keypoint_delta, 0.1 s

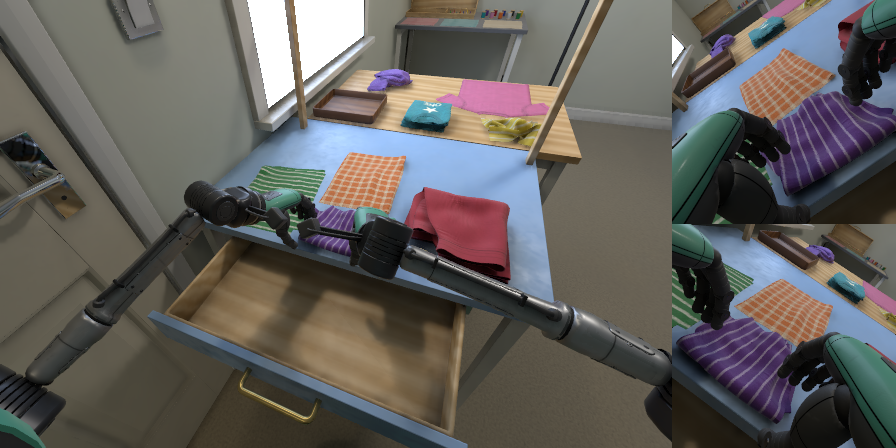R 24 444 397, -16 96 24, 18 -21 96, 54, tips 15 12 124, 21 81 125, 4 81 125, -13 82 122, -27 84 109. L -89 445 443, 24 97 10, -48 20 -86, 53, tips 15 -13 125, 21 -81 125, 4 -81 125, -12 -82 122, -27 -83 109. Base. Head 14 36. Camera 1275, -3 69 72, 100 4 0

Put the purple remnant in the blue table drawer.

R501505501499502496501500505t500500500i500500500m500500500r500500500l500500500 L501505501498502497502500504t500500500i500500500m500500500r500500500l500500500 B500500500
